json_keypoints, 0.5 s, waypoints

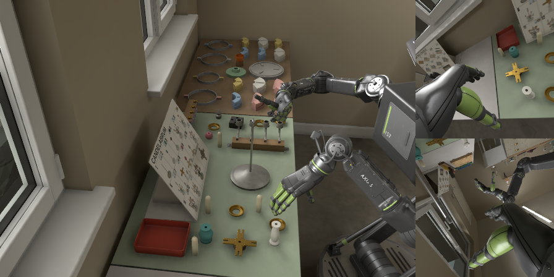R 526 -172 344, 84 35 43, -25 93 -27, 96, tips 15 -12 123, 21 106 124, 4 106 125, -13 107 122, -28 104 102. L 564 216 250, 0 0 -100, -100 0 0, 96, tips 15 12 123, 21 -106 124, 4 -106 125, -13 -107 122, -28 -104 102. Base. Camera 972 1051 1106, -15 -81 -57, -98 20 -2
{"right": {"points": [425.9, -213.8, 292.4, 540.5, -226.4, 359.3, 511.8, -118.4, 328.3], "thumb": [15.0, -12.1, 123.1], "index": [21.1, 105.7, 124.2], "middle": [3.9, 106.4, 125.3], "ring": [-12.6, 106.7, 121.6], "little": [-28.2, 104.4, 102.2]}, "left": {"points": [564.6, 216.3, 370.3, 506.2, 216.4, 250.5, 622.2, 216.4, 250.2], "thumb": [15.0, 12.0, 123.1], "index": [21.1, -105.6, 124.2], "middle": [4.0, -106.2, 125.3], "ring": [-12.6, -106.9, 121.5], "little": [-28.2, -104.3, 102.2]}, "base": [0.0, 0.0, 0.000]}

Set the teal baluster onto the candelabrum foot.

{"right": {"points": [491.7, -229.1, 349.3, 601.1, -299.9, 321.6, 619.2, -195.1, 368.0], "thumb": [14.9, -12.0, 123.1], "index": [21.1, 105.6, 124.3], "little": [-28.2, 104.3, 102.2]}, "left": {"points": [564.4, 216.6, 370.7, 506.3, 216.7, 250.8, 622.3, 216.6, 250.7]}}
